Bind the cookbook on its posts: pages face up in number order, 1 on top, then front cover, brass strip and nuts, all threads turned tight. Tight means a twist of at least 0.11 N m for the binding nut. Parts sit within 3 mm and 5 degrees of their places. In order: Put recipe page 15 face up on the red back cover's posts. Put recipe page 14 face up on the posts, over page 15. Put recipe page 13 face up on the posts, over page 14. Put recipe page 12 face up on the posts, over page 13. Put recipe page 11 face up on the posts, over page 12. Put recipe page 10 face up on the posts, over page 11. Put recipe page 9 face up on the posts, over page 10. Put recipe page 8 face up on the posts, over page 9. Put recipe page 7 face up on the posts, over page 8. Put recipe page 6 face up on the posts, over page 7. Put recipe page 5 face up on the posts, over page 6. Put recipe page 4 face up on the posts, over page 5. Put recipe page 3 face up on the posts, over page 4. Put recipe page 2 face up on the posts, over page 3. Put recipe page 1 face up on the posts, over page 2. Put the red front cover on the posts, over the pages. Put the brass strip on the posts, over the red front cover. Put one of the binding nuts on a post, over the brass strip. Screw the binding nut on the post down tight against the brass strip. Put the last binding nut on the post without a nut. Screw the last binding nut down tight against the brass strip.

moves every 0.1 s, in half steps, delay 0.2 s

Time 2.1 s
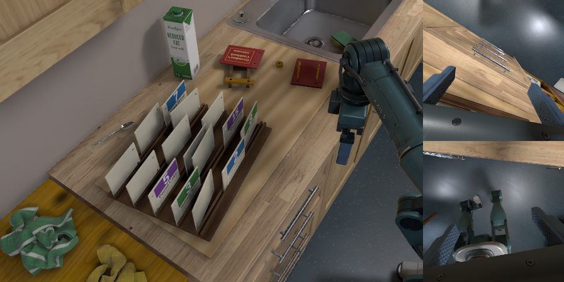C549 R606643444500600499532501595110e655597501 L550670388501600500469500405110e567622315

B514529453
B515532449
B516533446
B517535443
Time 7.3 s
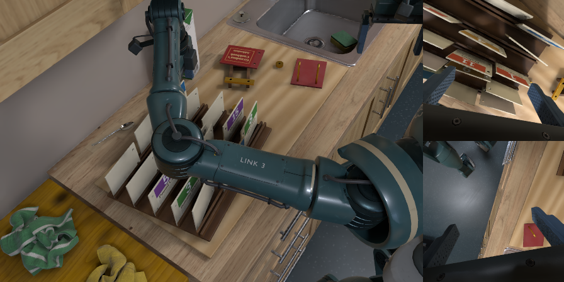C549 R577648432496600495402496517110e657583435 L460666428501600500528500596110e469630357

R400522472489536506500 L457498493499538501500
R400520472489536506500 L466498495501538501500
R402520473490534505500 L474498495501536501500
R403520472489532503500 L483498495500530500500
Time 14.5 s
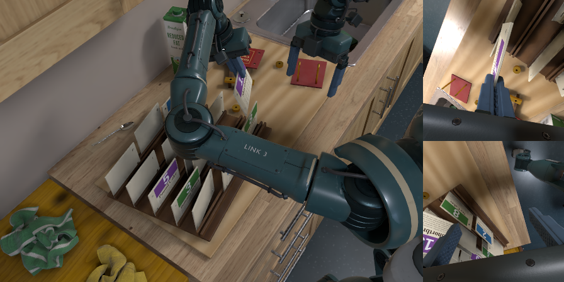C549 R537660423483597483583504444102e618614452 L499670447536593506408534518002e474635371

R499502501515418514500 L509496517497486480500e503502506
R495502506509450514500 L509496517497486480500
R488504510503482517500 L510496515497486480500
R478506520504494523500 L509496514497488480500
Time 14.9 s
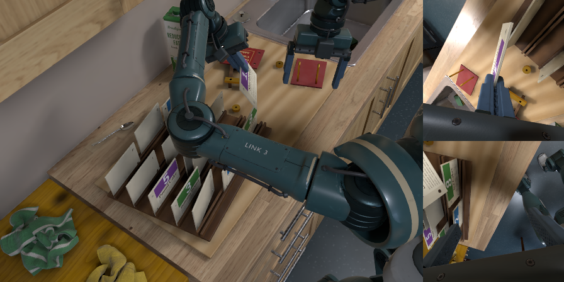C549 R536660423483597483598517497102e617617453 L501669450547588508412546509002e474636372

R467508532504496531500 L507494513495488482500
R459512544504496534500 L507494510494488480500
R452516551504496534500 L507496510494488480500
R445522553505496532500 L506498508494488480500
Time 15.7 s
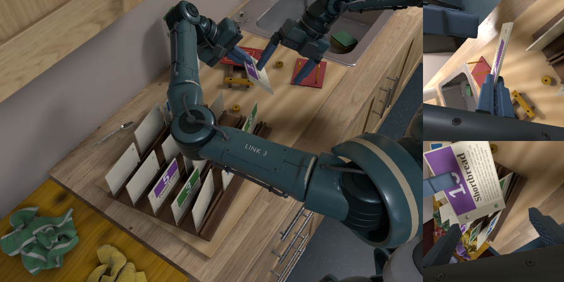C549 R519666440443581486581558509102e623631459 L504667454568572512429569489002e475640374

R482504516505498518500 L500500500
hold
hold
hold
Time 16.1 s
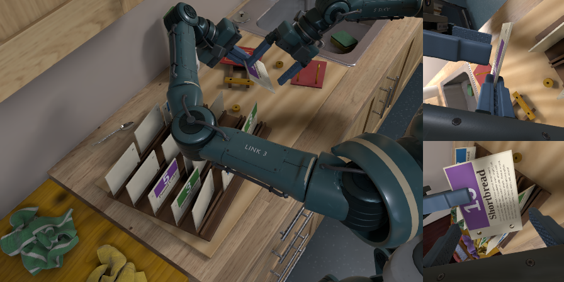C549 R513668445431571487570570513102e625638460 L504667455570571513430571488002e475641374

R493506499
R486512498
R481516496500502503500
R484514496500502503482
R491508497
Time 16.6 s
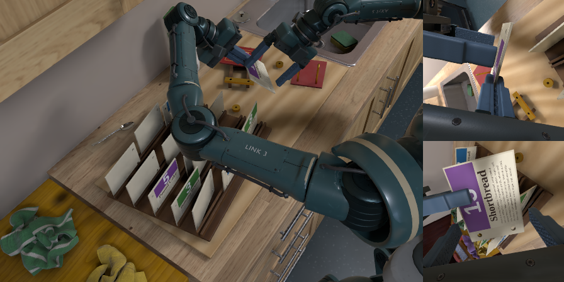C549 R511669444431571487570571513102e624639460 L504667455570571513430571488002e475641374

R497502500
R499502501
hold
hold
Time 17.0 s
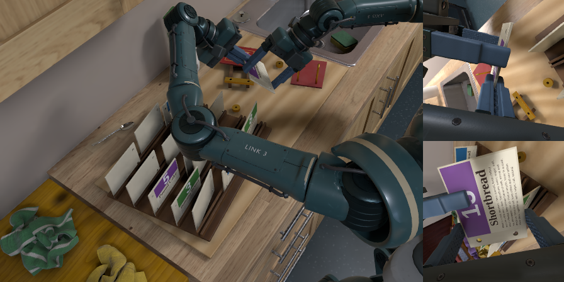C549 R509671444430570488569571512089e622640459 L504667455569571513430571488002e475641374

R500500500500500500493
R500500500500500500504
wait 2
L500500500500500500511
hold
L500500500
hold
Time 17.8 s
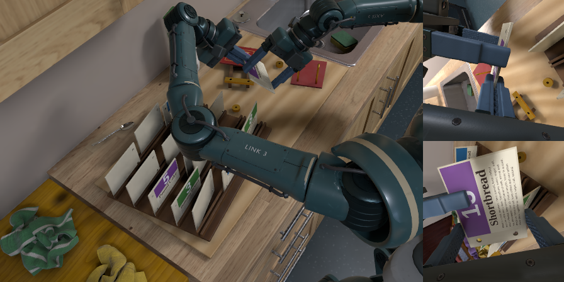C549 R509671444430570488569571512089e622640459 L504667455569571513430571488007e475641374

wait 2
L491492497499500499511
R501500501 L481480496
R507504507498502493500 L466464495
R516508518497506486500 L453454491501500501500
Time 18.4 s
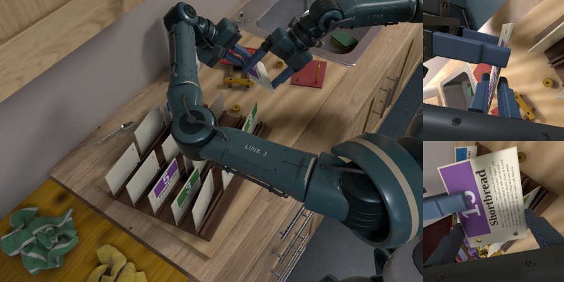C549 R509671444430570488569571512089e622640459 L503667454570571512430571488014e475641375

R529512533495510479500 L447458489502502507500
R542518548495512473500 L449474487503506511500
R557524562495514468500 L446498485506512520500
R564526572495516468500 L439522481508516529500
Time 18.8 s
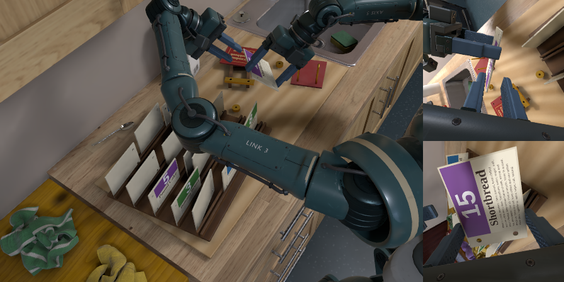C549 R512673448436576489576565508089e622639459 L494658453569572512429570488024e476636376

R566526576496516469500 L426538474508518532500e494488486
R566526576496516469500 L414546469508520532500e492492479
R566526573499516469500e503484500 L407548467507520531500
R564526574499516469500 L403548466505520532500
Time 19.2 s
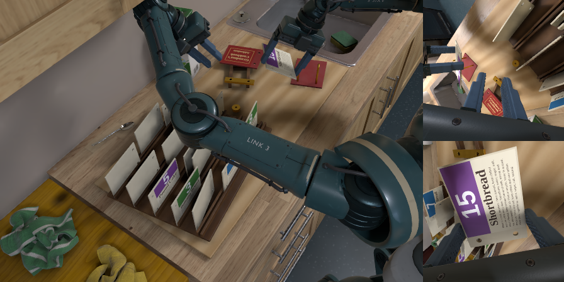C549 R528679465457590493590542494089e626636460 L478663447552585509415552503024e476633374

R567530577501518470500 L401548465504522531500
R566536573502518469500 L406550466502522530500
R559538566502518469500 L404552467501522531500
R547534552502516472500 L407554467501522531500
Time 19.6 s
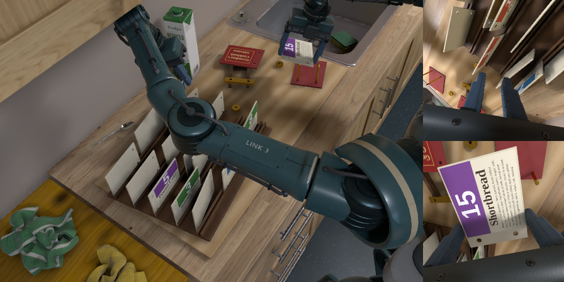C549 R541685480476597496596523483089e626635460 L459672440535593506407534517024e474634372

R535524539504512476500 L417552471500524533500
R522512523504508484500 L433542478498522531500
R510504510503506491500 L454528484496518524500e495498487
L473514491498512517500
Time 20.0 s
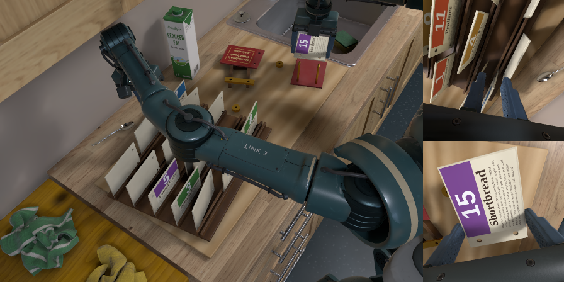C549 R552692492497600499596503472089e620636458 L439683433513599502407512534024e473636370

R500498500 L487506496500506508500
L496502499
hold
hold
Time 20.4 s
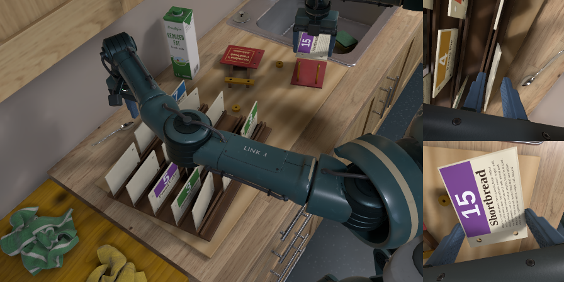C549 R553692493500600500595499469089e619636458 L432688431500600500410500543024e472636367

hold
hold
R497508494 L501512501500500500494
R494514492500498500500 L500526500
R493514490 L499538499
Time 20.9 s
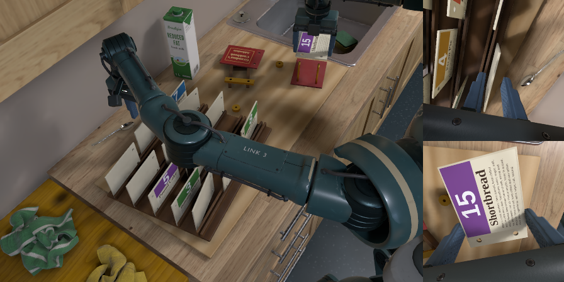C549 R553692493500600500595500470089e619636458 L432688431500600500410500543024e472636367

R493512490501498501500 L499542501
R496512493 L500532500
R499514499 L500520500500500500482
R500516500 L500512500
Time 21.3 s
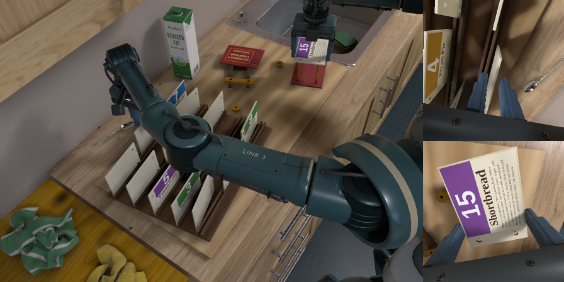C549 R551696491500600500596500471089e619637458 L432696431500600500410500543018e472640367

R500516500
R500514500
R500512500
hold
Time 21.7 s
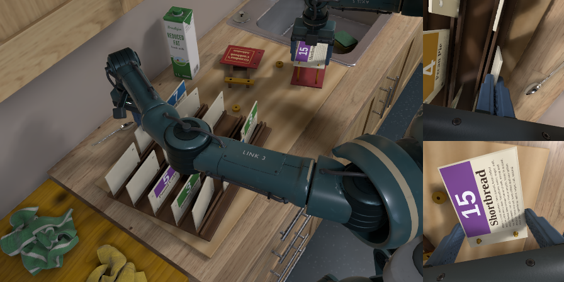C549 R551699491500600500596500471089e619639458 L432698431500600500410500543002e472641367

R500502500
hold
hold
R499510501 L500496500
R499522501 L500488500
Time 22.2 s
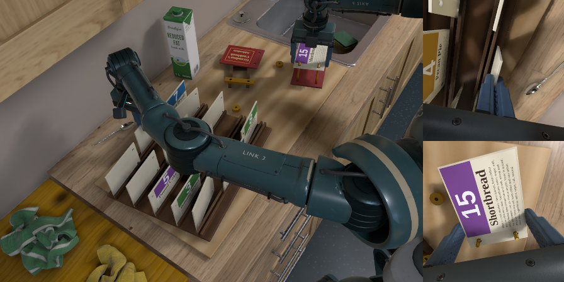C549 R551700491500600500596500471089e619639458 L432698431500600500410500543002e472641367

R500532500 L500472500
R500538500 L500458500
R500540500 L500448500
R500538500 L500442500
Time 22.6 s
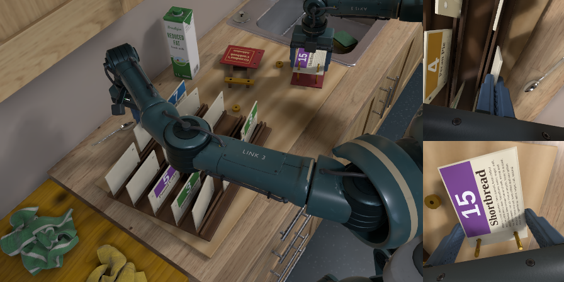C549 R551707491500600500596500471089e618643458 L432692431500600500410500543002e472639367

R500534500 L500444500
R499524501500500500512 L501454499
R500514500 L500468500
R500506500 L500482500
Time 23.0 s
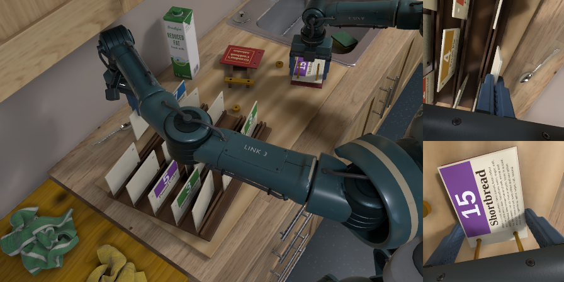C549 R551713491500600500596500471089e618646457 L432682431500600500410500543002e473635368

L500492500
L500498500
hold
hold
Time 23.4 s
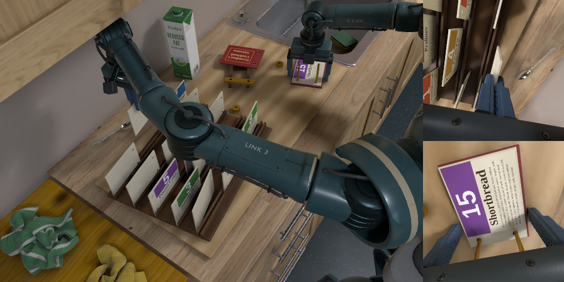C549 R551715491500600500596500471101e617647457 L432678431500600500410500543002e473633369

L500500500
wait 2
R500490500 L500488500
R500480500 L500476500
R500462500 L500470500
R500446500499498501500 L500472500500506500500
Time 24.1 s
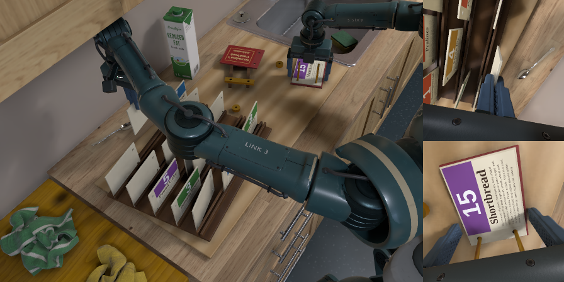C549 R551713491500600500596500471101e618646457 L432676431500600500410500543002e474632369

R497432494496494504500 L500482500499536501500
R494426489493488507500 L500494500500570503500e499490499
R487432482490482513500 L500500500501592501500
R482446475489478517500 L500500500500602500500
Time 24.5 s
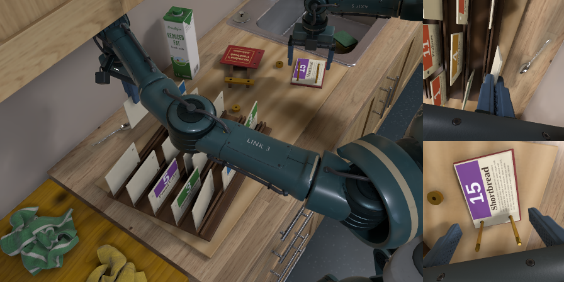C549 R550699490497600497597503476101e620639458 L432672431500600500425500566002e474630370

R479462469488478519500 L500502500500606500500
R473474464488478519500 L500500500500606500500
R469478457489476520500 L500500500499598501500
R465478450491476519500 L501500501500584500500e503494497
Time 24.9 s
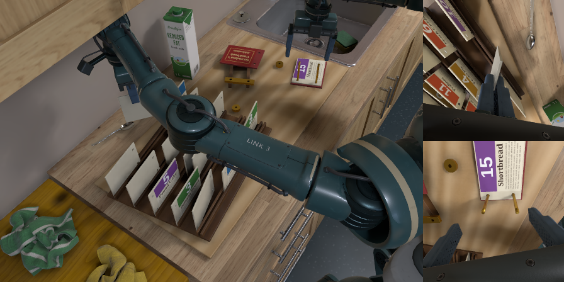C549 R547690485486598489599513489101e622637459 L432672431500600500484500599002e474630370

R460476443492478520500 L510500501503554497500
R457472438491478521500 L523498502505524494500
R456468433491478521500 L545498504511514488500
R454468435492478523500 L567496508515518484500
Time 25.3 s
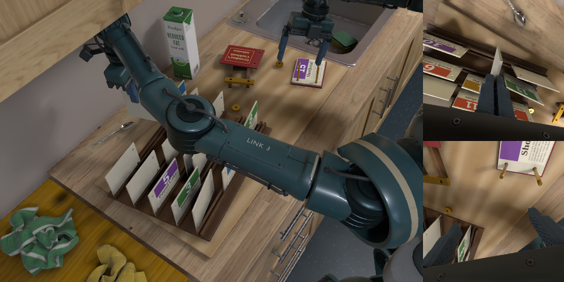C549 R538685473474594479596528505101e623638459 L433672431502600501535498594002e474629369

R456468433494478524500 L585494509519520482500
R456468433496480524500 L599492511521520481500
R456470436496480524500 L602492511521520481500
R459470439494480524500e487504496 L601494513521520481500e490512461
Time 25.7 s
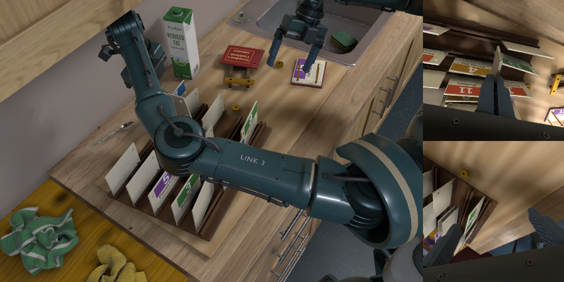C549 R528677458462587469588545519101e622640459 L449671433513598512546483587002e470632360

R462472445495480526500 L602494514522520482500
R465476450498482526500 L602492511524520484500
R465484453498484526500 L602492511524520484500
R465492456497484527500 L598492513524520484500
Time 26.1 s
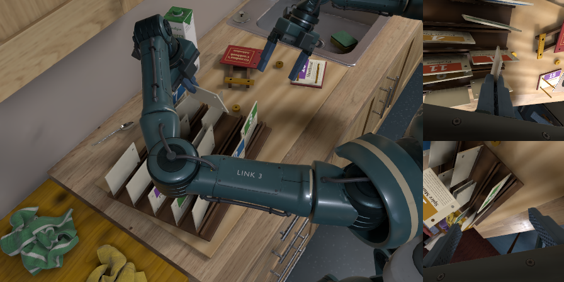C549 R518670444451577459572562531101e619642458 L474669436530592526556460573002e467637349

R469494463498482528500 L591492511525518485500e497512480
R477496472499484527500 L577492509524516487500e498506482
R484496479499490521500 L554494507517512491500
R491496489499494513500 L531496505511506494500
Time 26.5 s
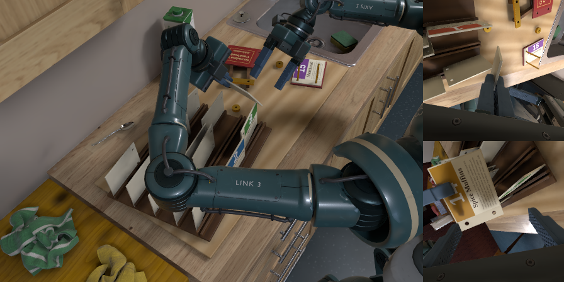C549 R512668436442565451553576538101e617648457 L494667438544582537560443556002e466639345

R497494497500496506500 L514498502
R500500500
R500502500500500500500
hold
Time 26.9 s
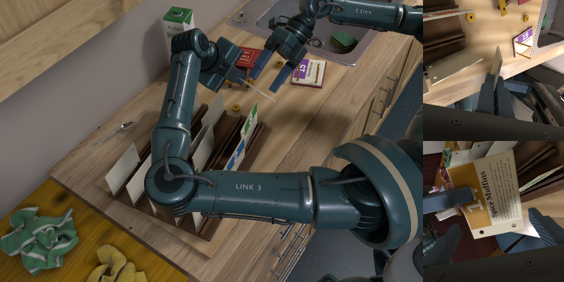C549 R511668434440562449547579540101e617651457 L498667439547579540560438551002e466640344

R499502499 L500500500500502500500
R494506495500500503500
R488514489
R487516488
